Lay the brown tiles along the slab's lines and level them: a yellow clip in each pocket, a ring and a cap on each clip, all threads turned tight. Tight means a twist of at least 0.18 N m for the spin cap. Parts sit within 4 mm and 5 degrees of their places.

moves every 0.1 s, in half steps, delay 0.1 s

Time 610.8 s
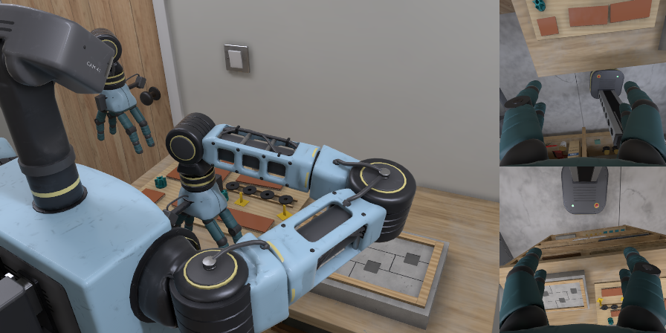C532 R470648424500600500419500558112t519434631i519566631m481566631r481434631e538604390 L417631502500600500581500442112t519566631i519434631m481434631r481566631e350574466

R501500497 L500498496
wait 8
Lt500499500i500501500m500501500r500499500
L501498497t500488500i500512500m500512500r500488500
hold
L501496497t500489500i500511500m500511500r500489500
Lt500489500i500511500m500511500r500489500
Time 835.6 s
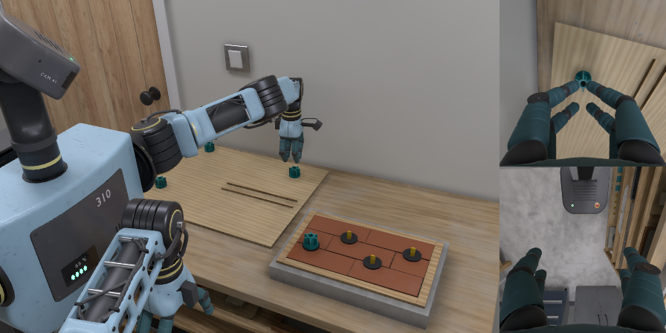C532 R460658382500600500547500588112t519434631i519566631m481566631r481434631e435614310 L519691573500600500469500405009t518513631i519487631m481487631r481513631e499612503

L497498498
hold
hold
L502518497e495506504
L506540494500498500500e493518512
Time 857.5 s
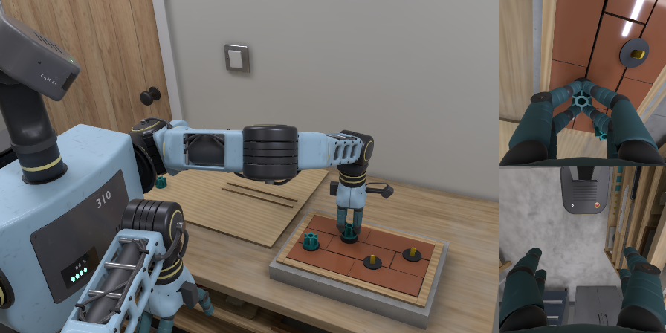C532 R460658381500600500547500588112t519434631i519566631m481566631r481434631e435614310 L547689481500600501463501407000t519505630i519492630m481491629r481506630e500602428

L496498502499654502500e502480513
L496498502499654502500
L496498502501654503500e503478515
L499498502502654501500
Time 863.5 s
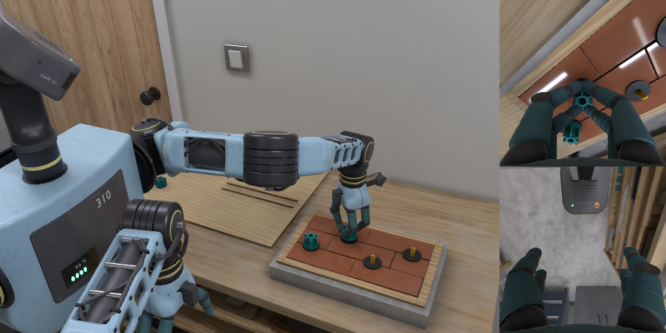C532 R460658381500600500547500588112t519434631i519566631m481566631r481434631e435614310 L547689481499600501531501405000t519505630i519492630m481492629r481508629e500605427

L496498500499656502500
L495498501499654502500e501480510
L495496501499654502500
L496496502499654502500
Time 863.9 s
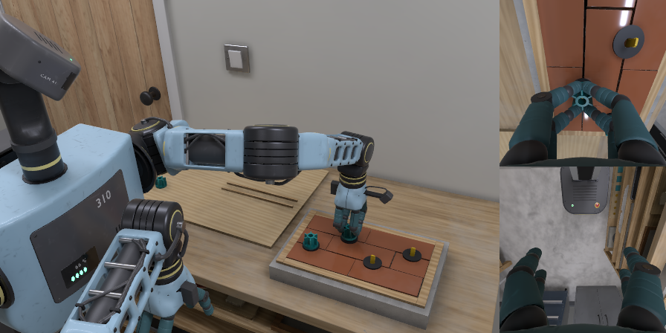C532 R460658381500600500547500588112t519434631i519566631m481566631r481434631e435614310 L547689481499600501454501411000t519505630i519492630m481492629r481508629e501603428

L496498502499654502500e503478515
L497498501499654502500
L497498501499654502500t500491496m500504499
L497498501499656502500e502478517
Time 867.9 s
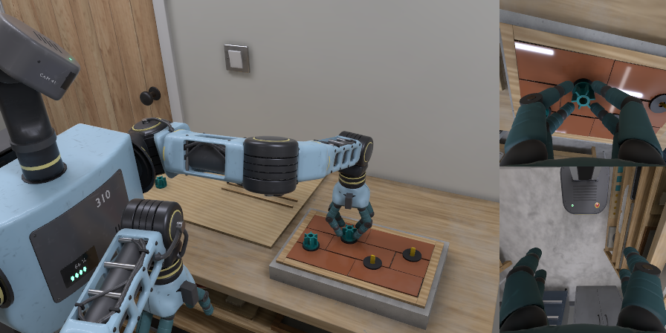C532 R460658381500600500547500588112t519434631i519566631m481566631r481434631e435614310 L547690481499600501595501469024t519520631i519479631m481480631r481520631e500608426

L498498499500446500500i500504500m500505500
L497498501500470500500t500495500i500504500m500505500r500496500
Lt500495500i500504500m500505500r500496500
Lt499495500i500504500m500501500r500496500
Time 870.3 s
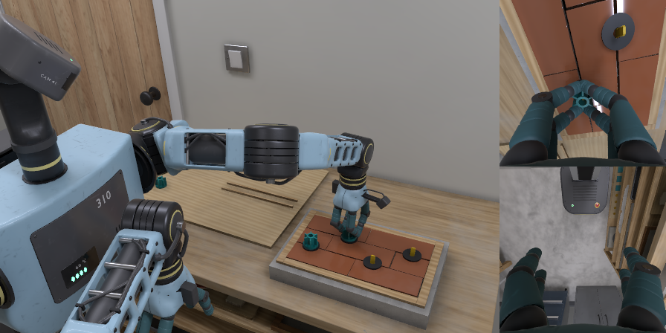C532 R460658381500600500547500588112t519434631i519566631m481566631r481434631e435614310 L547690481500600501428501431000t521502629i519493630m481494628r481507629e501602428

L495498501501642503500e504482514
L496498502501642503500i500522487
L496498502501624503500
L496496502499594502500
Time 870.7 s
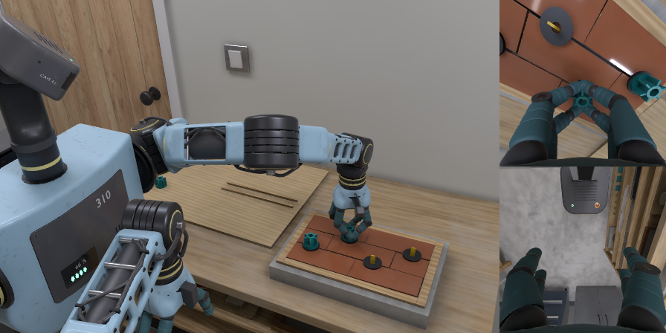C532 R460658381500600500547500588112t519434631i519566631m481566631r481434631e435613310 L547690481500600501400500506000t521501629i519493630m481494628r481507629e501599430

L498496503500566500500e501490510
L498498503500550500500
L498498503500546500500
L499498502502546501500
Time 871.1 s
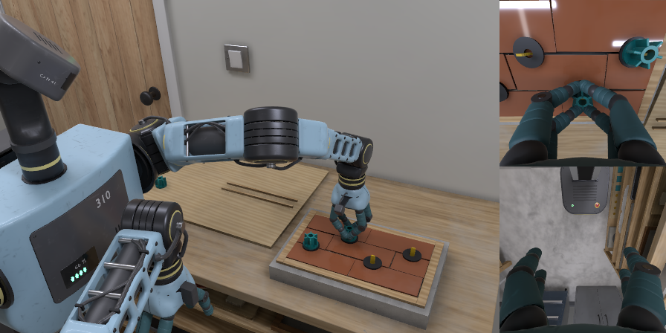C532 R460658381500600500547500588112t519434631i519566631m481566631r481434631e435614310 L547690481500600500414499551000t521502629i519492630m481494628r481507629e501597432

L499498502502546501500
L499498502502546501500
L499498502500544500500e502492508
L499498502500544500500
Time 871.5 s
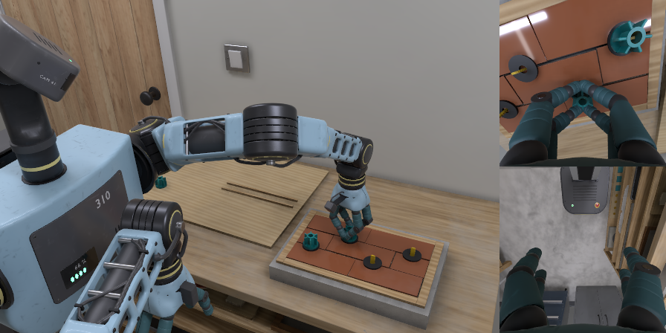C532 R460658381500600500547500588112t519434631i519566631m481566631r481434631e435614310 L546690481499600501431499572000t521502629i519492630m481494628r481507629e501597432

L499498502500544500500
L499498502500546500500
L499498502500546500500
L499498502500546500500
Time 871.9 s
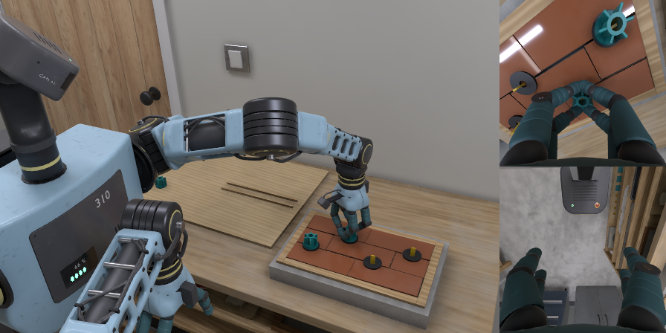C532 R460658381500600500547500588112t519434631i519566631m481566631r481434631e435614310 L546691481500600501451499587000t521501629i519493630m481494628r481507629e501595434

L499498502502546501500e501492510
L499498502502546501500
L499498502502540501500
L500498500500532500500m500516491
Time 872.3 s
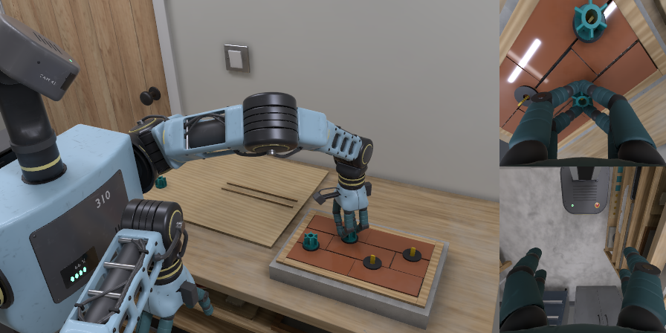C532 R460658381500600500547500588112t519434631i519566631m481566631r481434631e435614310 L546691481499600501473499596000t521500629i519492630m481494628r481507629e501593435

L500498500500524500500
L500498500500520500500t497490494
L497498501500498500500
hold
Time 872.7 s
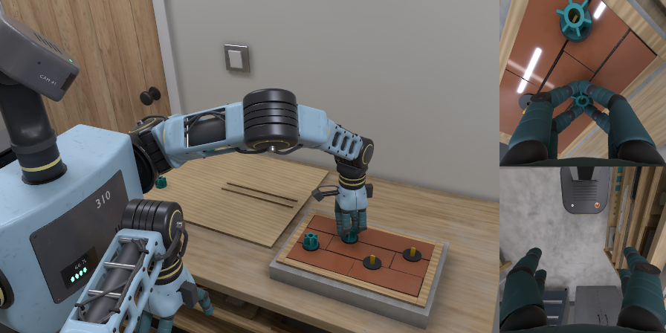C532 R460658381500600500547500588112t519434631i519566631m481566631r481434631e435614310 L547691481499600501491499600000t521499628i519491631m481495628r481509629e502593436

hold
hold
hold
Lt498489494r500481489
Lt498493496i500519490m500511494r500486492
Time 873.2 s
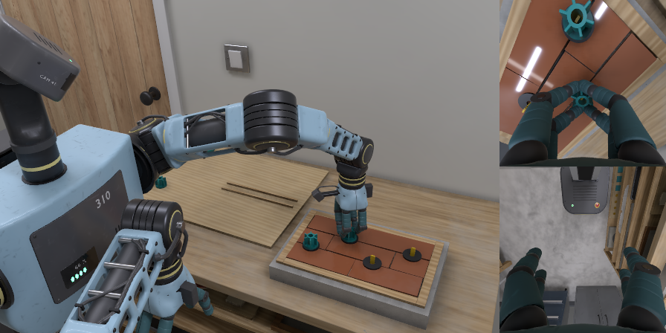C532 R460658381500600500547500588112t519434631i519566631m481566631r481434631e435614310 L547690481499600500487499599000t521501629i519491631m481495628r481508629e502593436

Lt498505500i500505496m500499499r500498498
Lt498517502i500492500m500489502r500509501
Lt498519503i500489501m500486504r500511502
Lt498517502i500489501m500484504r500512502
Lt499507501i500493501m500486503r500506502
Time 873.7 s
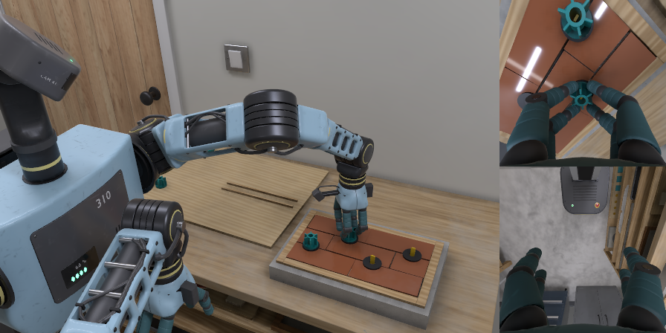C532 R460658381500600500547500588112t519434631i519566631m481566631r481434631e435614310 L547690481499600500487499599015t519516631i519484631m481487630r481515630e502593436

Lt499501500i500498500m500490501
Lm500496500
L498482499m500502500r500499500
L498462499t500497500i500504500m500504500r500495500
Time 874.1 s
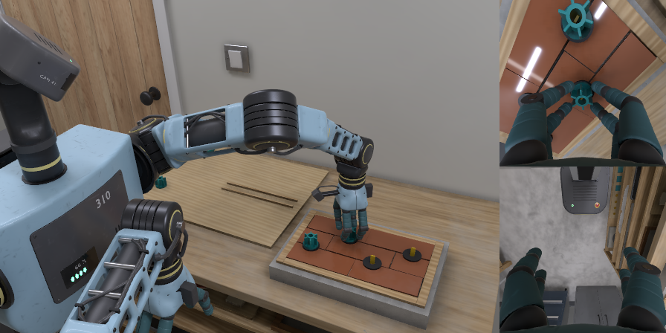C532 R460658381500600500547500588112t519434631i519566631m481566631r481434631e435614310 L547690481499600501488499599023t518520631i519480631m481476631r481520632e501593436

L495444501t500495500i500505500m500506500r500494500
L488436505i500505500m500506500
L466448519500482500500t500496500i500504500m500506500
L438468538500460500500t500499500i500501500m500503499r500498499e485470503
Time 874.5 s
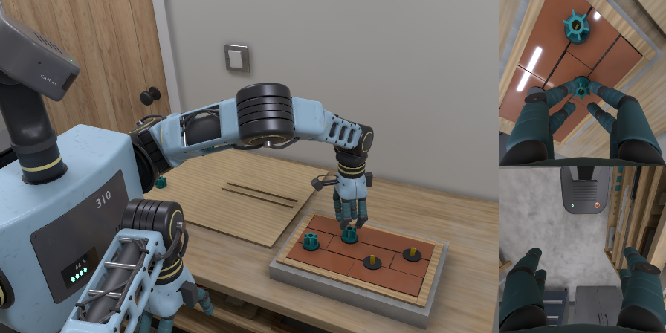C532 R460658381500600500547500588112t519434631i519566631m481566631r481434631e435614310 L546682481499600501487499599014t518515631i519485631m481482631r481514632e499589435

L410488559500438500500t500496499i500506498m500506498r500493498
L394496570500424500500t500499500i500501500m500503500r500499500
L387500575500418500500t500498499i500504499m500504499r500496499
L383502578500416500500t500501501i500499501m500500501r500502501
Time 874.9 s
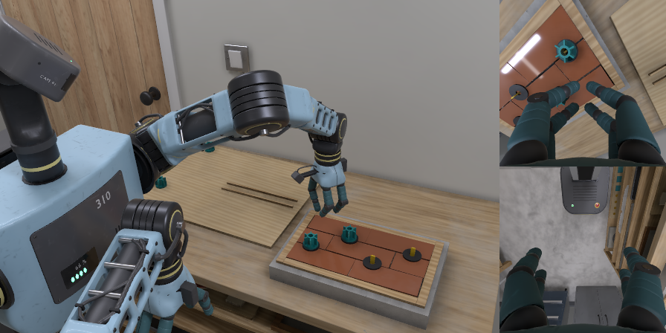C532 R460658381500600500547500588112t519434631i519566631m481566631r481434631e435614310 L532679491500600500454500589008t518512631i519488630m481487631r481511631e497584436

L381502577500416500500e511488537
L380502579500416500500e514490547
L379502578499416502500r500502500e517494554
L380504579501414503500i500499500e519500562
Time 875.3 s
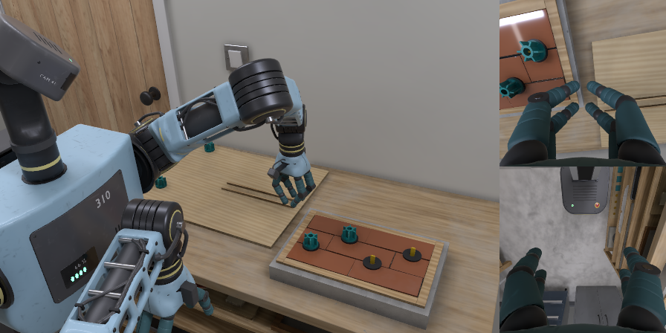C532 R460658381500600500547500588112t519434631i519566631m481566631r481434631e435614310 L513680504501600499418501557009t518513632i519488631m481487631r481512631e498582441

L381502577501414503500e522504570
L381502577502416501500e521508579
L380502579502416501500
L380502579502416501500
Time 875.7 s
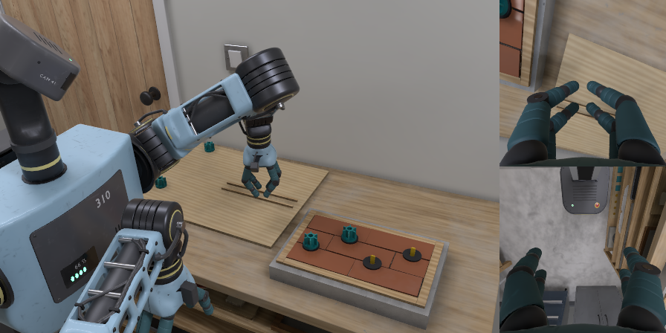C532 R460658381500600500547500588112t519434631i519566631m481566631r481434631e435614310 L493680517500600499401501511010t518513632i519487631m481487631r481513631e501581453

L380502579502416501500
L380502579502416501500
L380502579502416501500
L380502579502416501500
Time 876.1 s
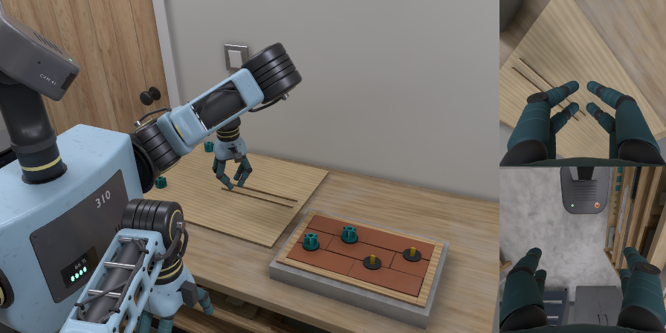C532 R460658381500600500547500588112t519434631i519566631m481566631r481434631e435614310 L474681530501600499407500463010t518513632i519487631m481487631r481513631e504585471

L379502578502416501500
L379502580502416501500
L380502579502416501500
L380502579502416501500
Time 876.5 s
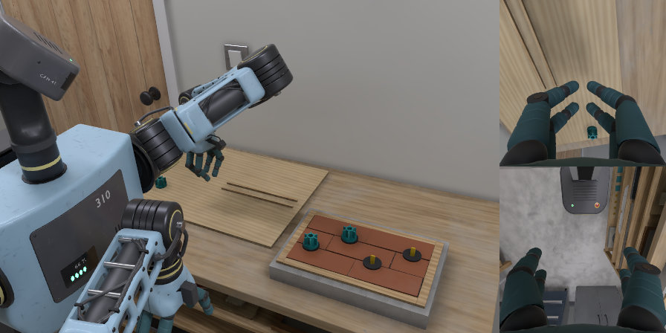C532 R460658381500600500547500588112t519434631i519566631m481566631r481434631e435614310 L454681543501600499435500424010t518513632i519487631m481487631r481513631e501591491

L380502579502416501500
L380502579502416501500
L380502579502416501500
L381504577502416501500
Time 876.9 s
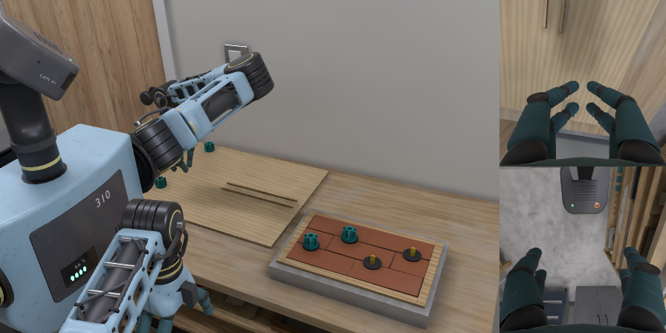C532 R460658381500600500547500588112t519434631i519566631m481566631r481434631e435614310 L434682556501600500479500402010t518513632i519487631m481487631r481513631e492601509

L390514570502424501500
L404530562502436501500
L433546544502458501500
L459556527502478501500
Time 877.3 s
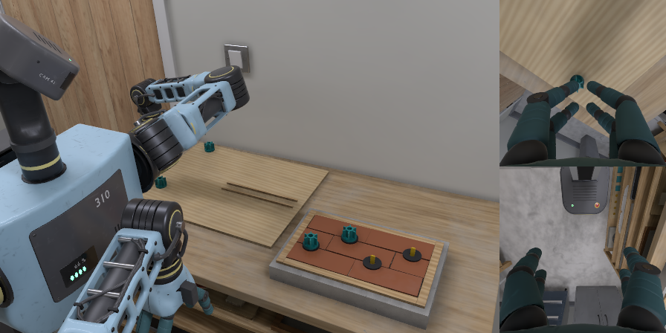C532 R460658381500600500547500588112t519434631i519566631m481566631r481434631e435614310 L419684566501600499518499402010t518513632i519487631m481487631r481513631e478612522

L484546512
hold
hold
hold
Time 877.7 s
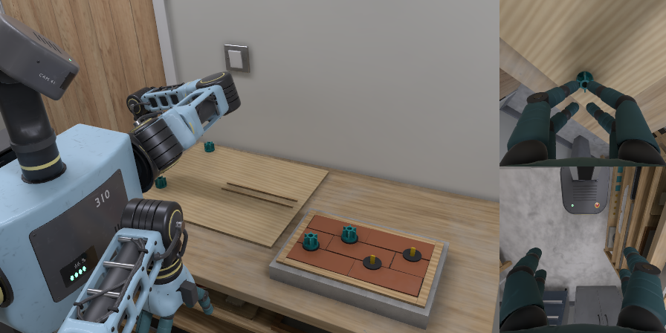C532 R460658381500600500547500588112t519434631i519566631m481566631r481434631e435614310 L414692569500600500527500404010t518513632i519487631m481487631r481513631e472617526

L498500499
hold
L498506499
L505524496500498500500
L507542495500496500500
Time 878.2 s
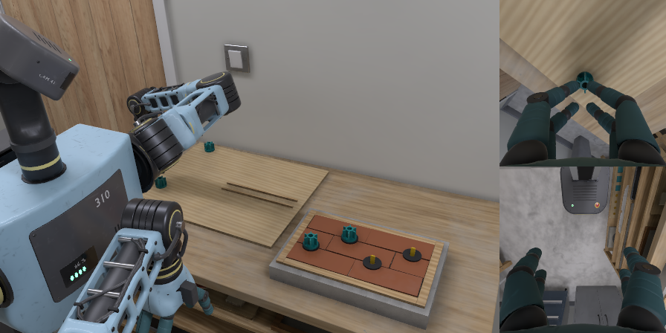C532 R460658381500600500547500588112t519434631i519566631m481566631r481434631e435614310 L414692569500600500527500404010t518513632i519487631m481487631r481513631e472617525

L507554495
L504550498
hold
L498514499
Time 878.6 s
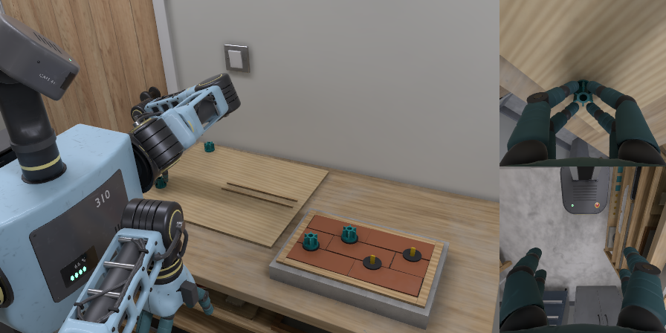C532 R460658381500600500547500588112t519434631i519566631m481566631r481434631e435614310 L415701569500600500529500404010t518513632i519487631m481487631r481513631e472618526

hold
Lt500494500i500505500m500506500r500495500
hold
L498498499t500494500i500505500r500495500
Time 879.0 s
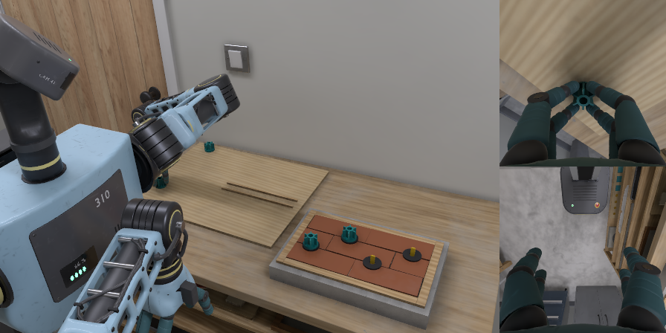C532 R460658381500600500547500588112t519434631i519566631m481566631r481434631e435614310 L415702569500600500529500404006t518511632i519489631m481489631r481511631e471618526

Lt500495500i500505500m500506500r500495500
Lt500498500i500501500m500503500r500497500
Lt500495497i500507497m500507497r500494497
Lt500491495i500513493m500512493r500488493
